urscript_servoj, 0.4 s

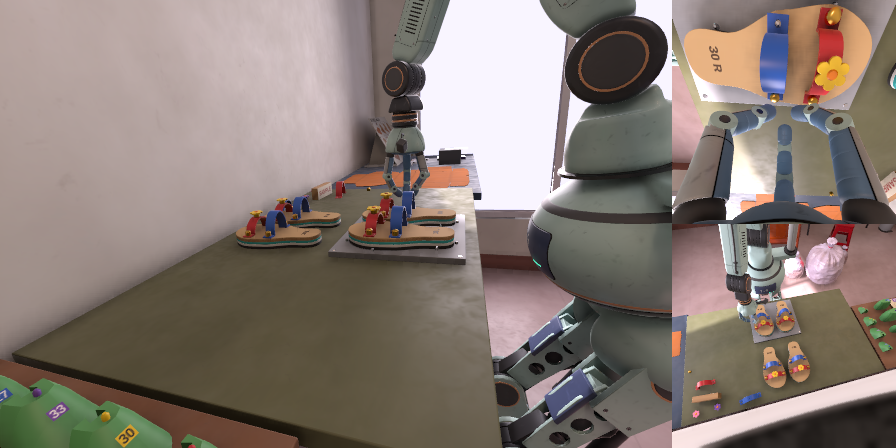R joints 20 17 131 7 24 0, 315 -126 76, 0 0 -100, 89 -45 0, 20, tips 0 -19 146, 14 10 146, -15 10 146. Torso joints 260. Base. Camera 199 699 254, 33 -90 -29, -94 -32 -8
servoj([0.3566, 0.2916, 2.2901, 0.1274, 0.4203, -0.0062])
rq_move(219)
set_thumb([0.000, -0.019, 0.146])
set_index([0.014, 0.010, 0.146])
set_middle([-0.015, 0.010, 0.146])
set_torso([0.260])
set_base([0.000, 0.000, 0.0000])

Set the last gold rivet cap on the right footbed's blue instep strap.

servoj([0.4897, 0.4088, 2.0575, 0.1390, 0.5465, -0.7003])
rq_move(205)
set_thumb([0.000, -0.021, 0.146])
set_index([0.018, 0.012, 0.147])
set_middle([-0.018, 0.012, 0.147])
set_base([0.000, 0.000, 0.0001])
